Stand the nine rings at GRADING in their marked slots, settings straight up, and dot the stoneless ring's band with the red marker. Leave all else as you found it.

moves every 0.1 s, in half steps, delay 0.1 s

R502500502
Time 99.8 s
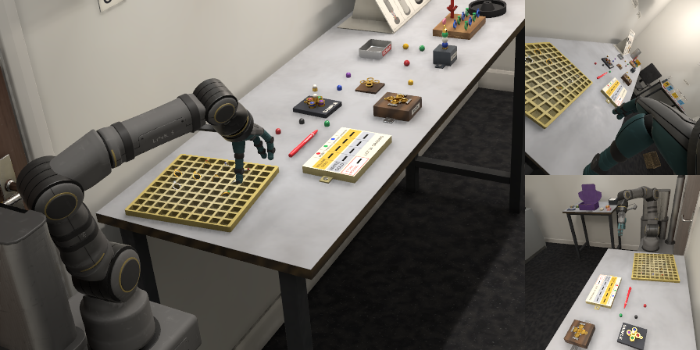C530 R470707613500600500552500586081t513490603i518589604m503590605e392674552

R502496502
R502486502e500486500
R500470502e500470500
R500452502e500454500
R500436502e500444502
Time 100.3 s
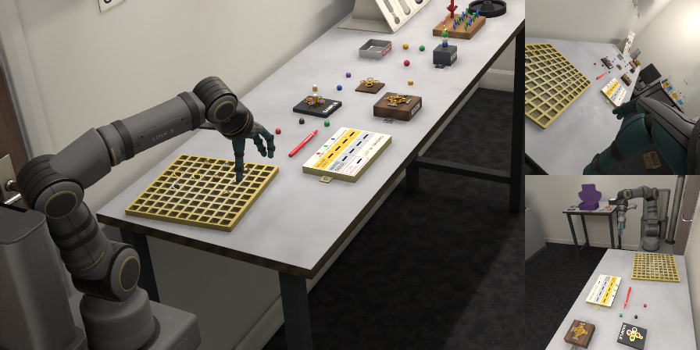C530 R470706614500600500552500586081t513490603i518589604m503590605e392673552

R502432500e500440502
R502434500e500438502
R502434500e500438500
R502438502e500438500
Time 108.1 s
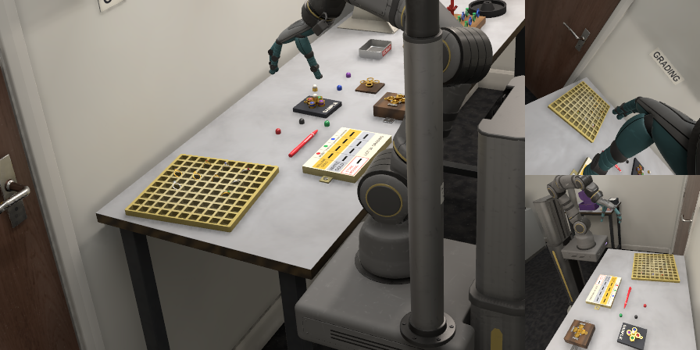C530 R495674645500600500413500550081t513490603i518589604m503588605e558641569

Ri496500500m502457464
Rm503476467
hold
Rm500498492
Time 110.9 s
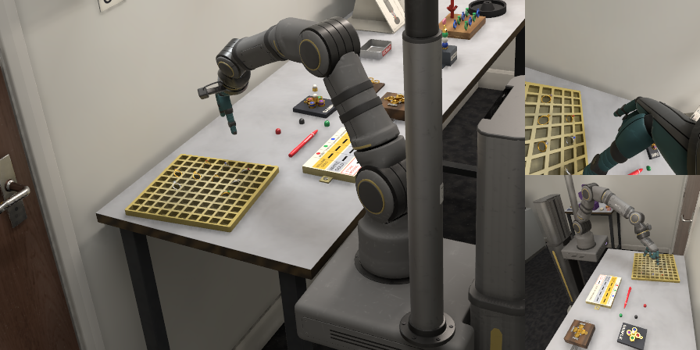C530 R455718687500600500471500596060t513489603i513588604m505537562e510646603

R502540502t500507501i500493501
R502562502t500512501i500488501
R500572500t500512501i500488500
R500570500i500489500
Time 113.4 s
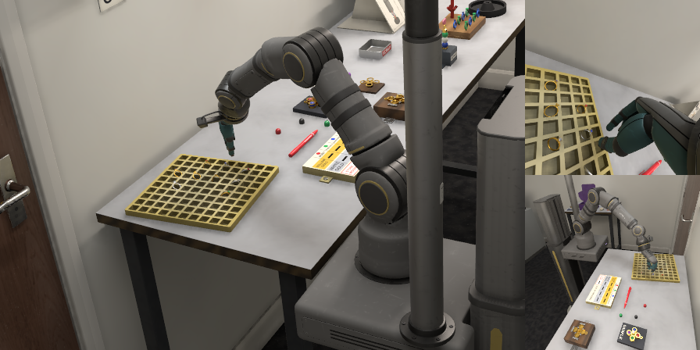C530 R453736687500600499481501598006t513526605i513552605m505537562e503652606

hold
hold
hold
hold
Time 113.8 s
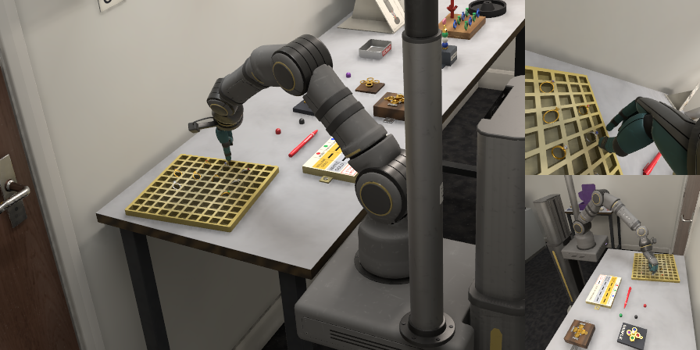C530 R452739687500600499490501599006t513526605i513552605m505537562e498654606

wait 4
R496506500
R490514499502502502500
R488522499
R488524499
R492522501
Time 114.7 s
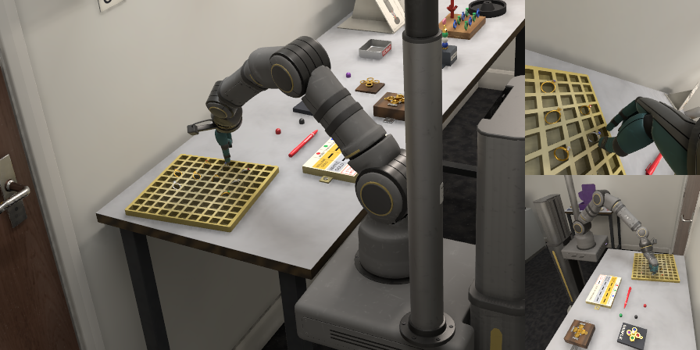C530 R451740687500600500491500600006t513526605i513552605m505537562e497655606

R496518500
R498512500
hold
hold
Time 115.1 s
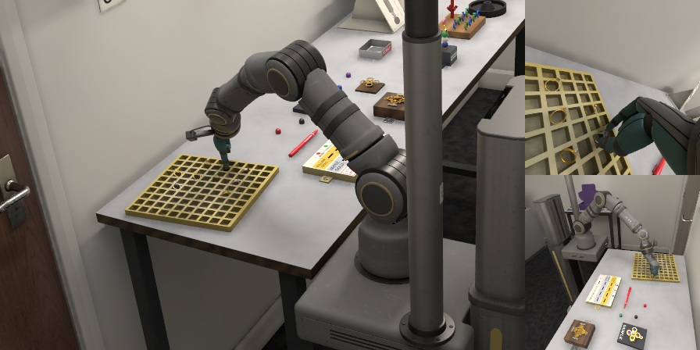C530 R450743687500600500491500600006t513526605i513552605m505537562e495657606

hold
hold
Rt500506500i500495500
hold
Rt500506500i500495500
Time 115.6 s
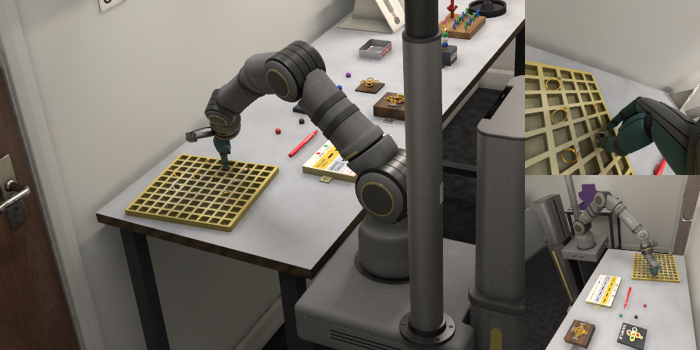C530 R450744687500600500491500600005t513527605i513552605m505537562e495657606

Rt500506500i501495500
Rt500506500i501495500
Rt500502499i500498499
Rm500500499
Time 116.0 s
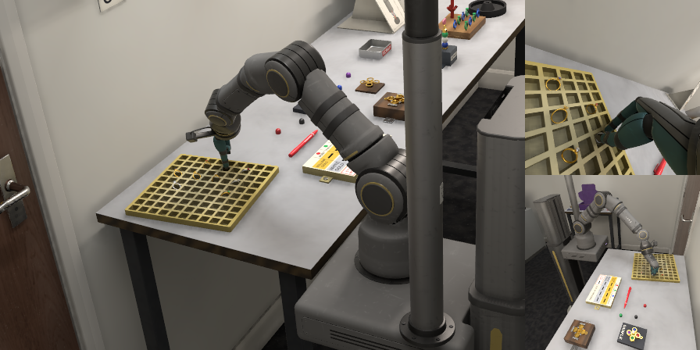C530 R450744687500600500491500600000t512533605i514547606m505537562e495657606

hold
hold
Rm500500499
hold
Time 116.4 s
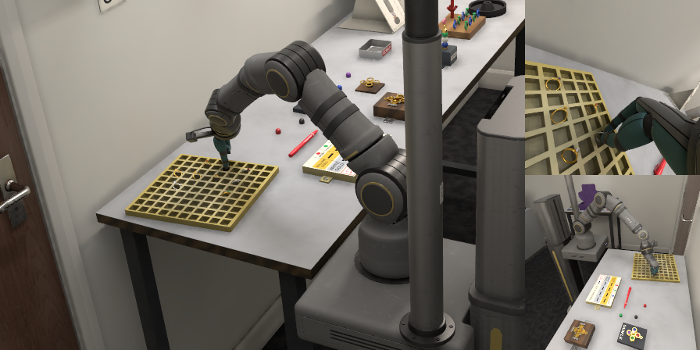C530 R450744687500600500491500600000t512532605i513547605m505537561e495657606

hold
R500490500
R500482500
R500468500
R504458501500498500500t501501500
R518446500504492503500
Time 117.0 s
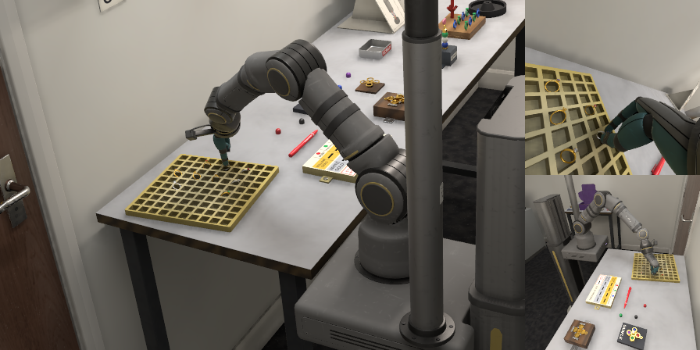C530 R450742687500600500491500600000t512532604i514547605m505537561e495656606

R538442499509482509500
R560454499516474514500
R576472497520466518500
R584488496523462519500
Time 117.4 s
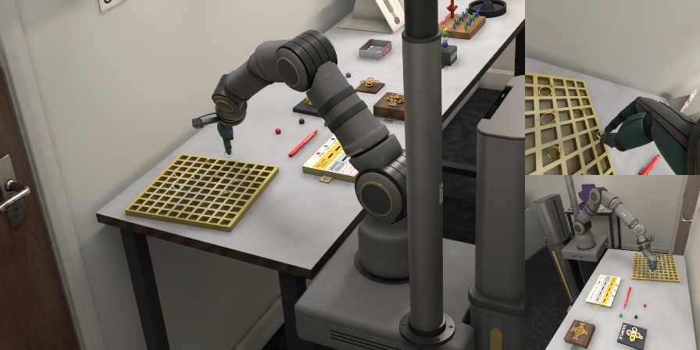C530 R455733687495600505482494598000t513532605i514547605m505537561e504649602

R588498495523460521500t500502499
R590502495523460521500
R590502495525460521500e565480506
R588502493525460521500t500501500
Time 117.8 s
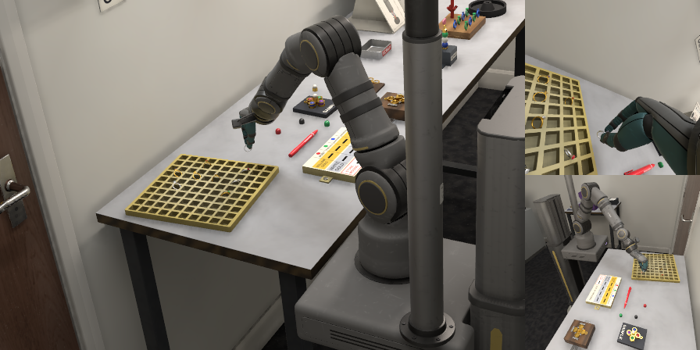C530 R466733687484598513467482592000t513533604i514547605m505537561e512645601

R586504493523460521500
R582504492521462522500
R574504493519466520500
R554502493514474514500
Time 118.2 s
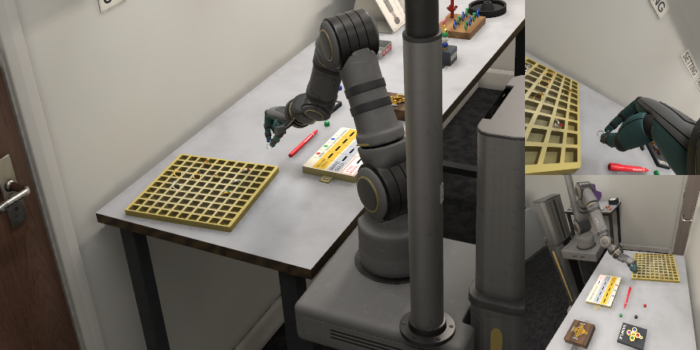C530 R479733687471593521452466581000t513532605i514547605m505537561e520643603

hold
R512500499
hold
hold
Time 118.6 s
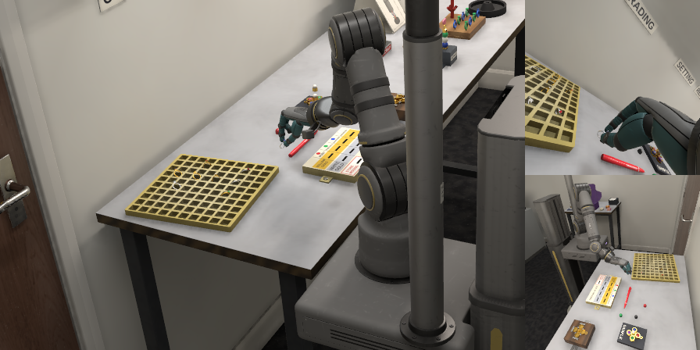C530 R485733686462590523445459573000t513532605i514547605m505537561e523644606

hold
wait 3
R519502508499496494500
R544504513496490486500
R575506523495482476500
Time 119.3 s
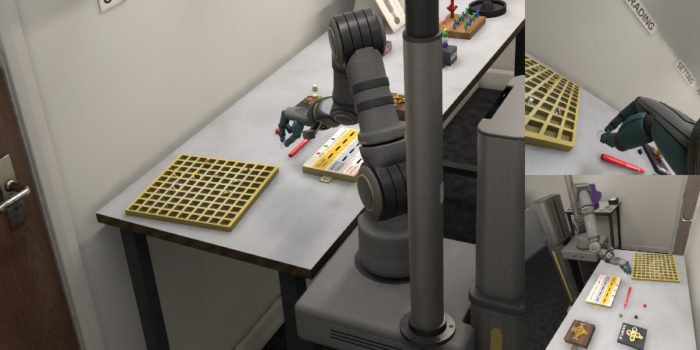C530 R486733686462590523445459572000t513532605i514547605m505537561e523644606

R598506530494476470500
R613508532494472465500
R623508535491472463500
R625510535491472463500
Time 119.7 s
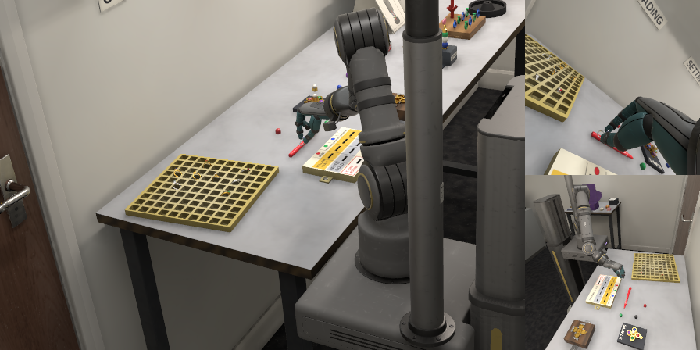C530 R498734690472594517433468567000t513532605i514547605m505537561e525646609

R621510533491472463500
R611512531492474467500
R594514525492478471500
R571516519495482476500
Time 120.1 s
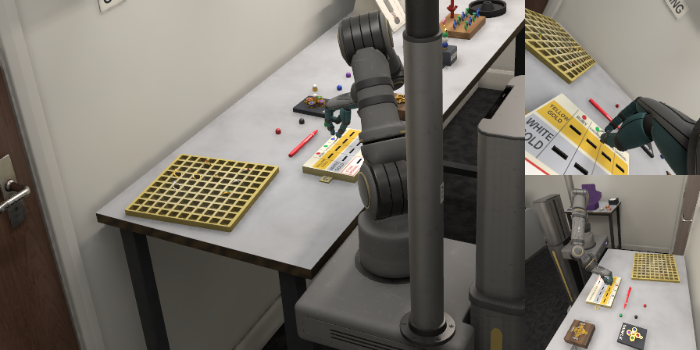C530 R517736695488599511419484557000t513532605i514547605m505537561e527650616

R550516514496486482500
R529512508499492488500
hold
hold
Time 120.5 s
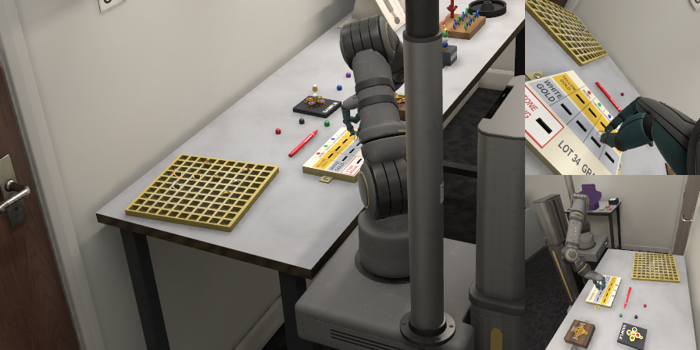C530 R527738698498600508414494550000t513532605i514547605m505537561e528654620

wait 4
R498498500
R496498500
hold
hold
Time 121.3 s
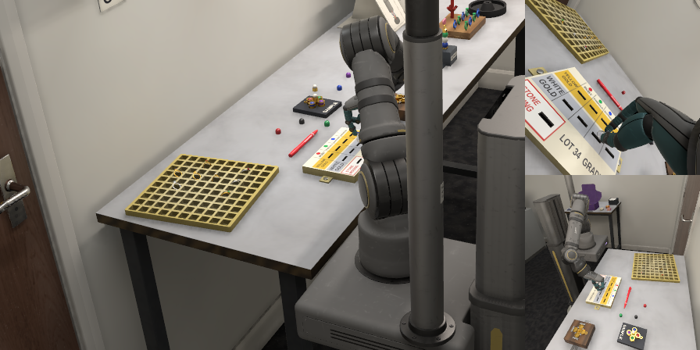C530 R527739698499600508413496550000t513532605i514547605m505537561e528654620

hold
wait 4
R500504500500498498500
R500508500501496496500t499501500
R500510500
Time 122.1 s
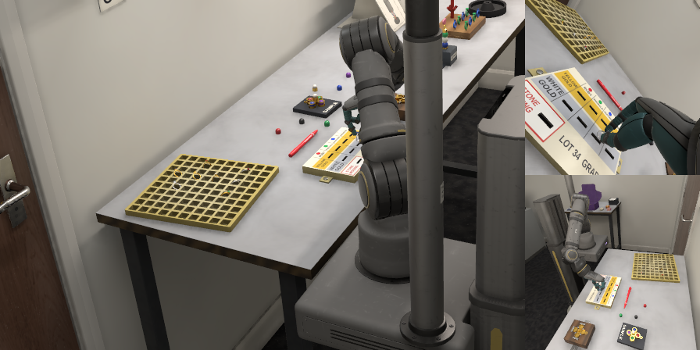C530 R527739698500600508413496550000t513532605i514547605m505537561e528654620

R498510500
R498510500t500502499
R498512500
R500512500
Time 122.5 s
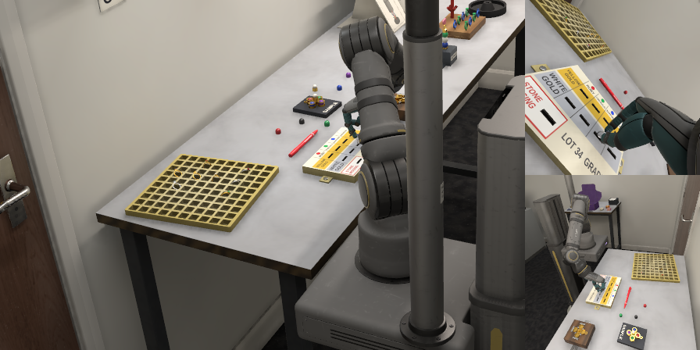C530 R527740698501600508412497548000t512533605i514547605m505537561e528654621

R500512500
hold
hold
hold
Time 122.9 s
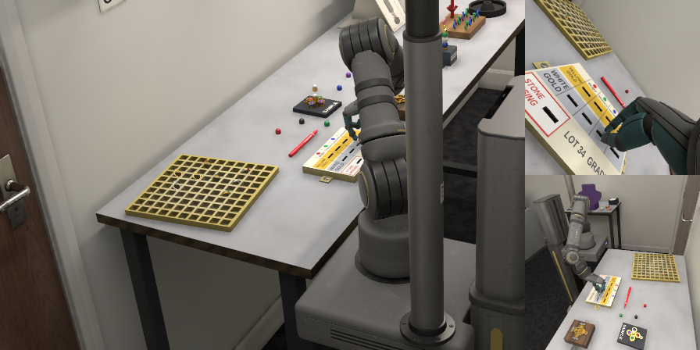C530 R527742698501600508412497548000t512533604i514547605m505537561e528655621

hold
Ri500499500
Rt500501500
Rt500499500i500501500
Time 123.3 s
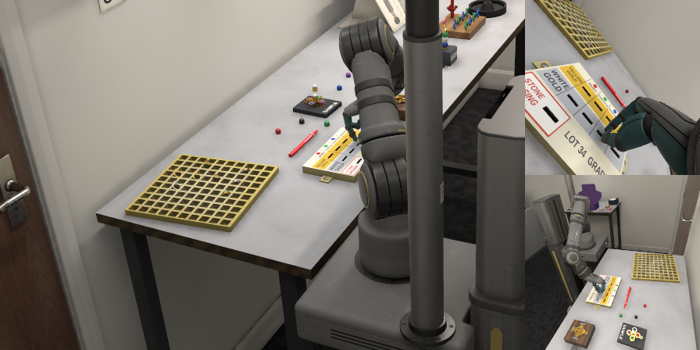C530 R527742698501600508412497548000t512533604i513547605m505537561e528655622

Rt500498500
Rt500497500i500502500
Rt500497500i500503500
Rt500495500i499504500m500500501
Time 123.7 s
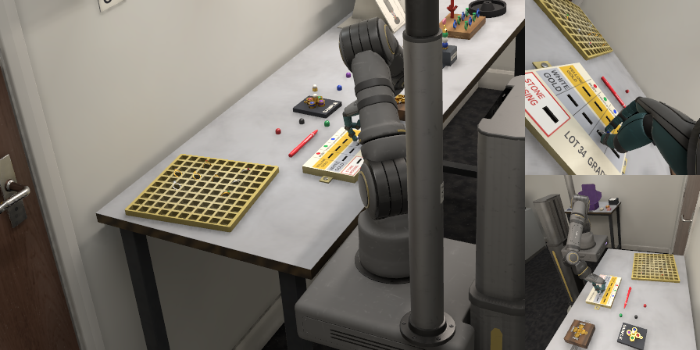C530 R527742698501600508412497548000t512531604i514548605m505537561e528655622

Ri499504500
Rm500500501
hold
Rt501499500
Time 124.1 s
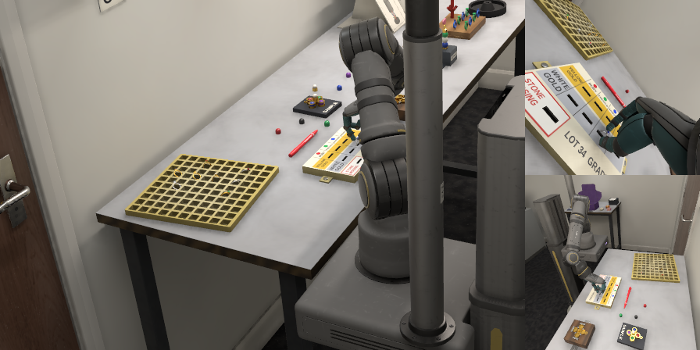C530 R527742698501600508412497548006t513526604i513552605m505537562e528655622

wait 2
R494484497500502502500
R483468494501504506500
R454454486502512514500
R425452477503520524500
R394462471506526534500
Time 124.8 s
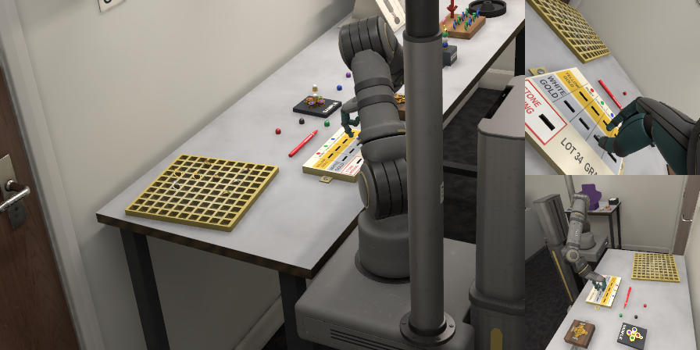C530 R525739697499600509414494550006t513526604i513552605m505537562e528653619

R377476465507530539500
R367486464507532541500
R362494463507534541500
R357498465505538538500
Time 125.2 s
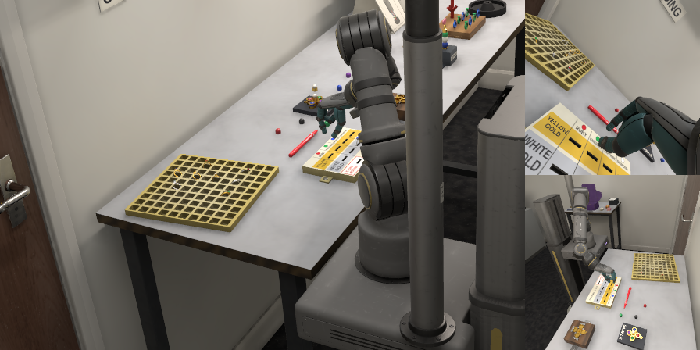C530 R508734693482597513424478561006t513526604i513552605m505537562e526647612

R351502472500542530500
R351506482494546515500
R354508494486548502500
R361512503481548490500
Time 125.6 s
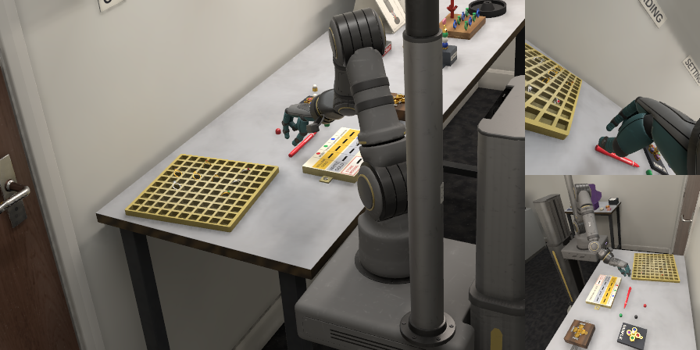C530 R486734689469593520443465574006t513526604i513552605m505537562e522644606

R368514508476546483500
R372514512473546479500
R373514514473544477500
R375512515473546477500
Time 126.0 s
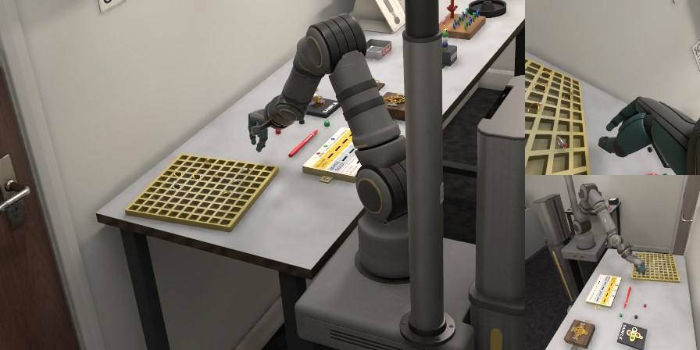C530 R466736689480597516461477589006t513526604i513552605m505537562e512646605

R377510515475544479500
R389510516477542481500
R405510512482536482500
R434508508486524488500
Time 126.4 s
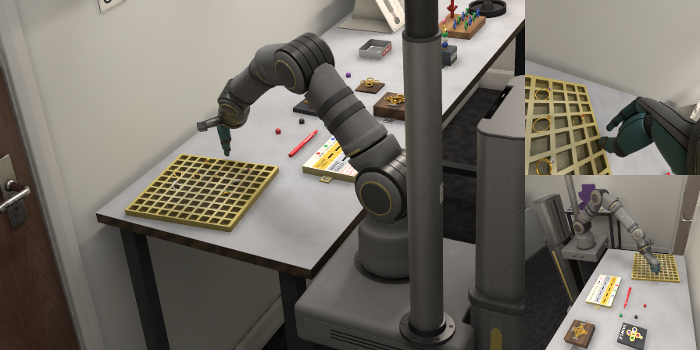C530 R447738692495600504483495598006t513526604i513552605m505537562e494658607

hold
hold
R496498500
hold
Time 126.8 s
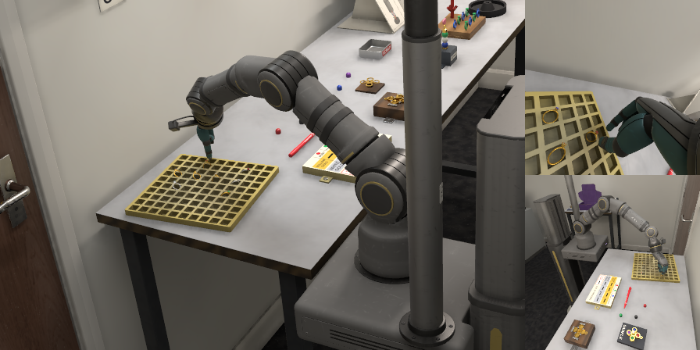C530 R440739692500600500491500600006t513526604i513552605m505537562e491663609

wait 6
R502500500
hold
hold
hold
R496506500
R492514501
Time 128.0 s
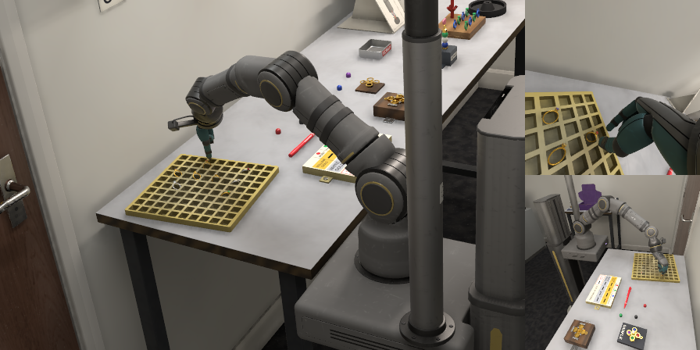C530 R441739692500600500491500600006t513526604i513552605m505537562e491663609

R490522499
R490526499
R492522499
R496516500
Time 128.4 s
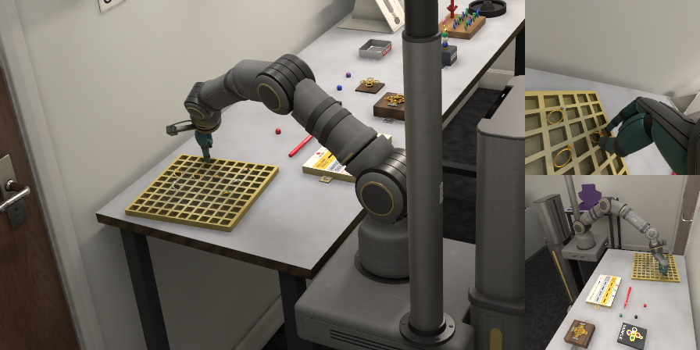C530 R439742692500600500491500600006t513526604i513552605m505537562e490664609

hold
R500506502
hold
hold
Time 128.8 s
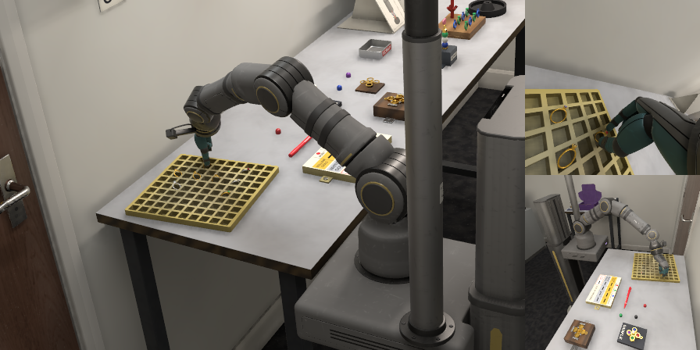C530 R439744692500600500491500600006t513526604i513552605m505537562e489666610

hold
Rt500502500i500497500
Rt500504500i501495500
Rt500504500
Rt500504500i501495500
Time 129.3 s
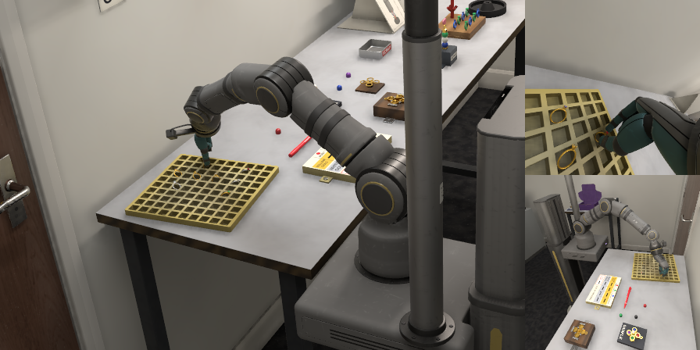C530 R439744692500600500491500600002t513528604i513549605m505537562e489666610

Rt500504500i501495500
Ri500495500
Rt500501500i500498499
hold
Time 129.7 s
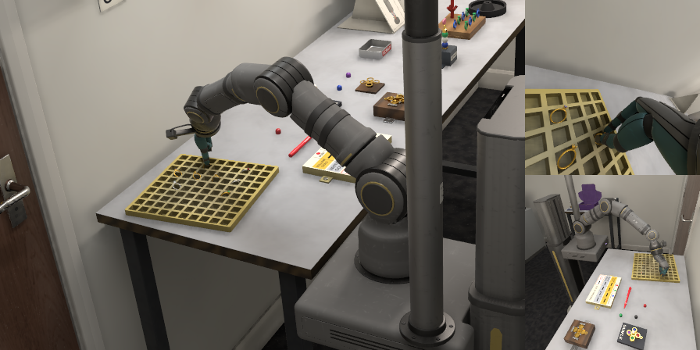C530 R439744692500600500491500600000t513531605i514546606m505537562e489666610

Rt500500499m500500499
hold
Ri500499500
Rt500501500
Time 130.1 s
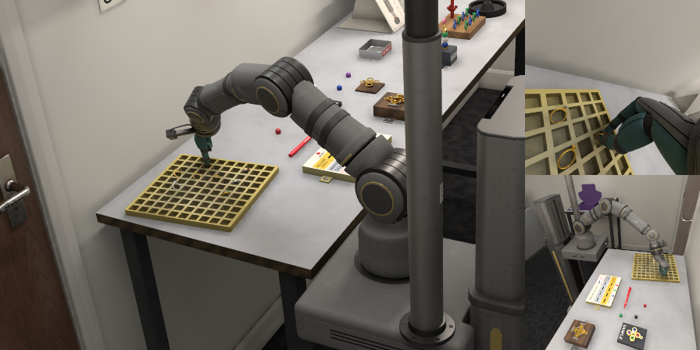C530 R439744692500600500491500600000t513530604i514546605m505537561e489666610

hold
hold
Rt500502500
R500498500
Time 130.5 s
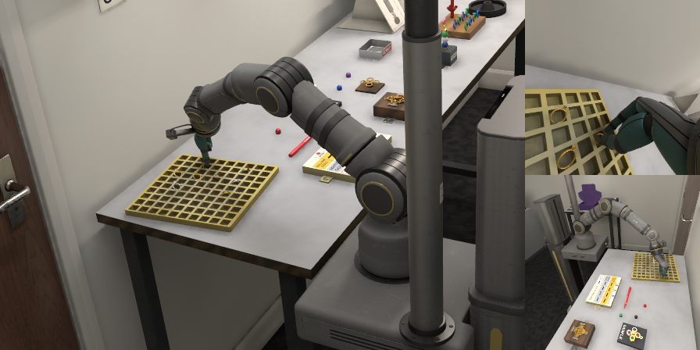C530 R439744692500600500491500600000t513530604i514546606m505537561e489666610

R500490500
R500482500
R500468500
R506456499
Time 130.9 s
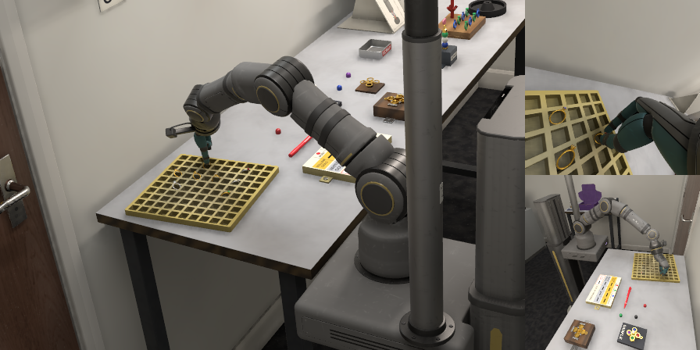C530 R439742692500600500491500600000t513530605i514546606m505537561e489665610

R526446497504492503500
R554442493511482509500
R581454490518472514500
R603472485520466518500
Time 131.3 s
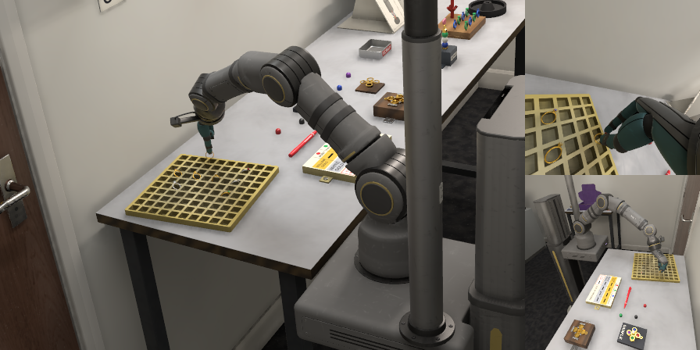C530 R443735692497600503486497599000t513530605i514546606m505537561e493660608

R613490482523462519500
R618500479523460521500
R620502479525458521500
R620502479525458521500e605464503
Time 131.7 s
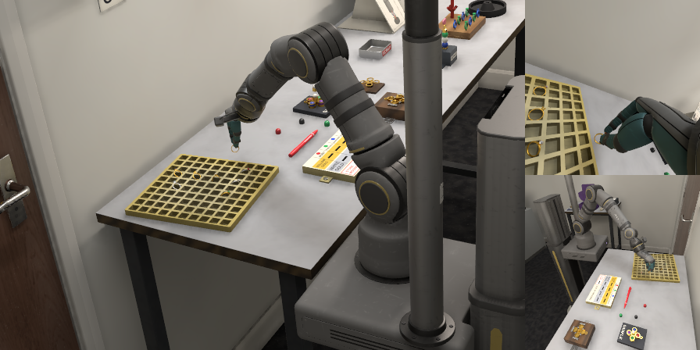C530 R459733690486598513469483594000t513530605i514546606m505537561e505648603

R618502479525458521500
R612502478525458521500
R602504479521462522500
R586504481516468518500
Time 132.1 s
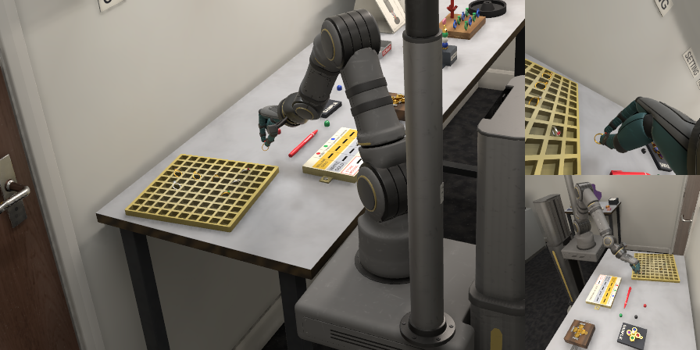C530 R476733688472594522453467582000t513530605i514546606m505537561e520644604

R559504487510478513500
R533502492
hold
hold
